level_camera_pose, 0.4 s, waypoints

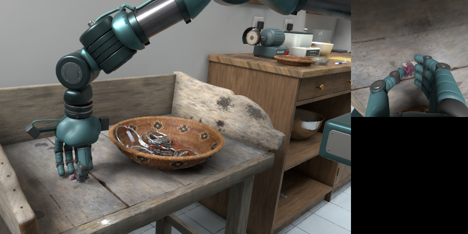R -208 363 688, -5 99 9, -53 -10 84, 21, tips 0 -21 144, 35 18 147, 12 19 146, -12 19 147, -35 19 146. Camera 384, 2 30 95, 100 -6 0
R448591422495599509447490584021t500500500i500500500m500500500r500500500l500500500

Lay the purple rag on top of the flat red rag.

R448587422495599509447490584022r500500501
